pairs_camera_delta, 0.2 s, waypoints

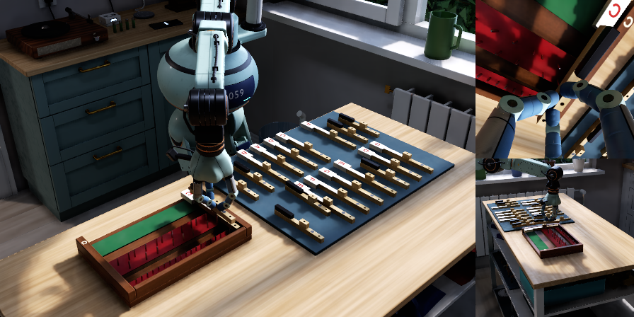R -55 99 1270, 1 80 60, 75 -41 52, 10, tips 0 -3 144, 16 6 146, -17 7 146. Base. Camera 837, -1 -85 -52

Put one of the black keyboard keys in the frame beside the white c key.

position x=+0 y=+3 z=+4 rotation rx=+0.5 ry=+0.9 rz=+0.0 grip=-10 thumb thumb_x=+0 thumb_y=+1 thumb_z=+0 index index_x=-9 index_y=-1 index_z=-3 middle middle_x=+8 middle_y=-2 middle_z=-3 | base forward=+0 left=+0 turn_left=+0.0
